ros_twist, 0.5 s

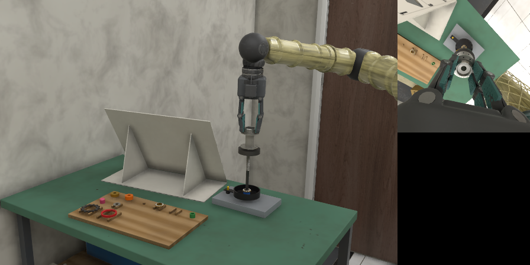R 502 -478 272, 1 0 -100, -99 15 -1, 35. Base. Camera 602 861 614, 4 -96 -27, -100 -4 0

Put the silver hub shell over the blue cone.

twist: {linear: {x: 0.002, y: -0.025, z: -0.017}, angular: {x: 0.00, y: 0.00, z: 0.00}}
gripper: {position: 0.028}
cmd_vel: {linear: {x: 0.000, y: 0.000}, angular: {z: 0.000}}
